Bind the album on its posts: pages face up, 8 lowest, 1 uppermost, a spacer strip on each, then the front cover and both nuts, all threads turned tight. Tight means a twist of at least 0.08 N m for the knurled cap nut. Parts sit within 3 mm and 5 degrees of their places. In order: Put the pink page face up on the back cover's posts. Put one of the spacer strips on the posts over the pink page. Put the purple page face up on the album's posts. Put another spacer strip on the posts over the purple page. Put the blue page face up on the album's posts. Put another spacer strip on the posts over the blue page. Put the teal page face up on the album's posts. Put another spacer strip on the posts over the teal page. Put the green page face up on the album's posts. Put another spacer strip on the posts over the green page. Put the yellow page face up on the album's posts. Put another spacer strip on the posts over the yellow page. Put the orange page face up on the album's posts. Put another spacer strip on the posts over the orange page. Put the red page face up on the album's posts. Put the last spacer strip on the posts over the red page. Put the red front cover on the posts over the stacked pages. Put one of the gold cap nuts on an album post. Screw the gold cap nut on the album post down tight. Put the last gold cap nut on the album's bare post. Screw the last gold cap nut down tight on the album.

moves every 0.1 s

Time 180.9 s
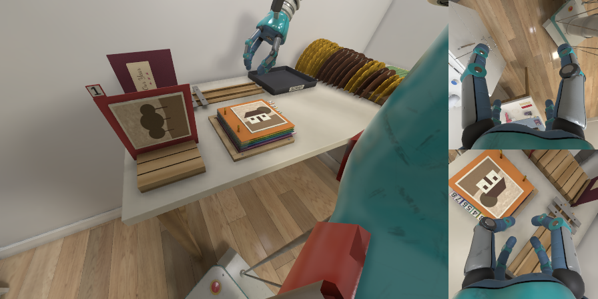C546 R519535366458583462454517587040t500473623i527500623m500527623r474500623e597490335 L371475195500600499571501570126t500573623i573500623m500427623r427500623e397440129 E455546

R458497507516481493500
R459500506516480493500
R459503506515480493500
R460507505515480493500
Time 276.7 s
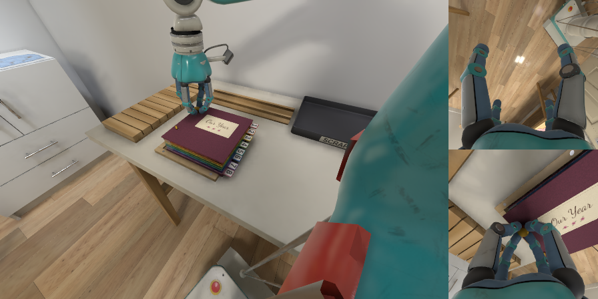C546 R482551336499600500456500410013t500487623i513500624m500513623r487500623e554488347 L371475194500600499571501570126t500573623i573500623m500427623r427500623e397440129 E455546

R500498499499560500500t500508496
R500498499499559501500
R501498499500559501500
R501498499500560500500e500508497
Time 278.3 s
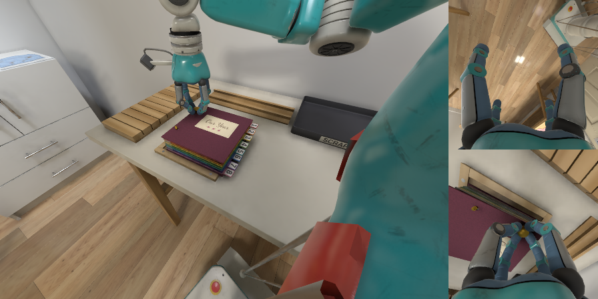C546 R482551336499600500577500564012t500488623i513500623m500513623r487500623e554509337 L371475194500600499571501570126t500573623i573500623m500427623r427500623e397440129 E455546

R500498499500512500500
hold
hold
Rt500505497i493500496m500492496r507500496
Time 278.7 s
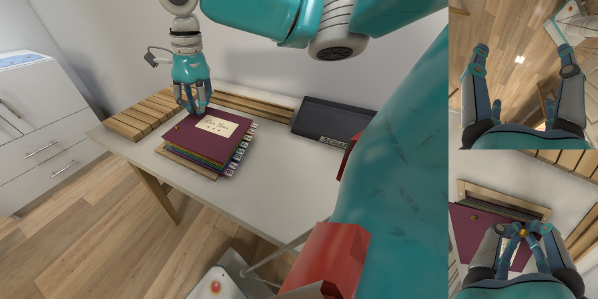C546 R482551336500600500583500555013t500488623i513500623m500513623r487500623e554510337 L371475194500600499571501570126t500573623i573500623m500427623r427500623e397440129 E455546

R500498499500494500500t500502499i497500499m500497499r502500499
R500498499500474500500t500499500i501500500m500501500r499500500
R500498499500454500500t500498500i502500500m500502500r498500500
R500498499501445500500t500496500i503500500m500503500r497500500e502482510
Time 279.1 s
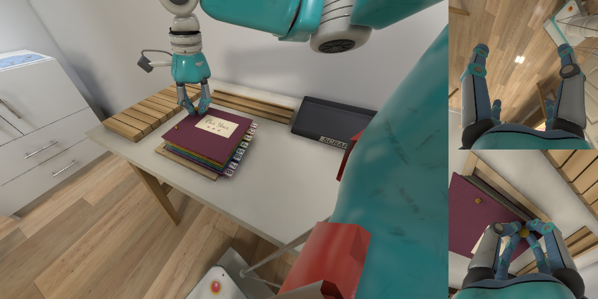C546 R482551335499600500549500587017t500486623i515500624m500516624r485500623e554507339 L371475194500600499571501570126t500573623i573500623m500427623r427500623e397440129 E455546

R501498500501443500500t500495500i504500500m500504500r496500500
R501498500500443500500t500495500i504500500m500504499r495500500
R501499500500443499500t500497500m500502500r497500500
R501499500500443499500m500501500
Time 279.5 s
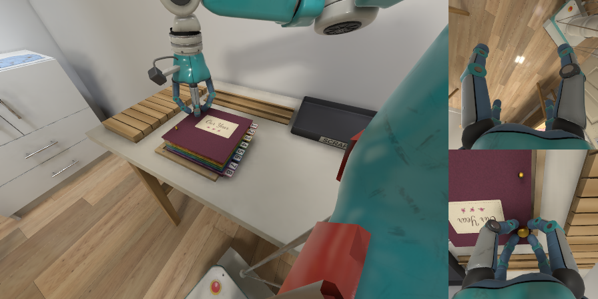C546 R482551335499600500465499594026t500481623i519500624m500520623r481500623e554501342 L371476194500600499571501570126t500573623i573500623m500427623r427500623e397440129 E455546

R501499500500443500500
R501499500501443500500
R501498499501443500500
R500498499500443499500
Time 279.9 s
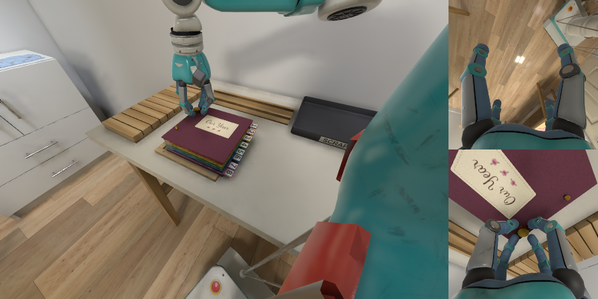C546 R482551335499600501411499545026t500481623i519500624m500520623r481500623e555495345 L371476194500600499571501570126t500573623i573500623m500427623r427500623e397440129 E455546

R500499500500442499500
R501499500500442500500
R501499500501443500500
R501498499501443500500
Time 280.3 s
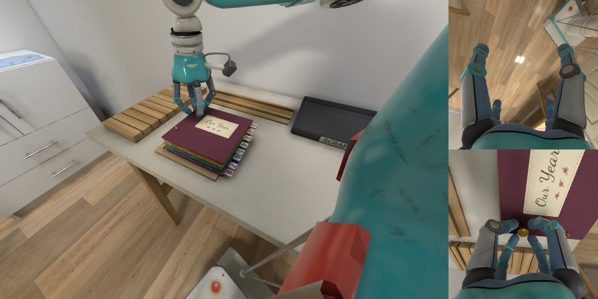C546 R482551335499600501413499451026t500481623i519500624m500520623r481500623e554491346 L371476194500600499571501570126t500573623i573500623m500427623r427500623e397440129 E455546

R500498499500443500500
R500499500500443499500
R501499500501443499500
R501499499501443500500
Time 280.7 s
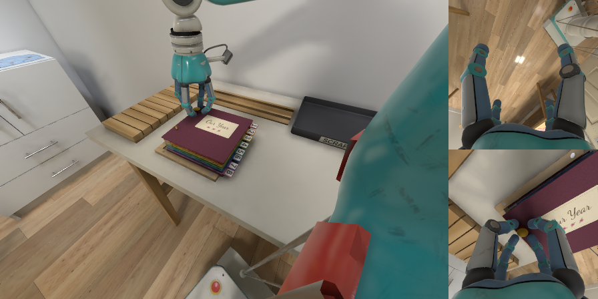C546 R482551335500600500470500405026t500481623i519500624m500520623r481500623e553487347 L371476194500600499571501570126t500573623i573500623m500427623r427500623e397440129 E455546

R500498499500443500500
R501499499500443500500
R501499500501442500500
R500498500501443500500
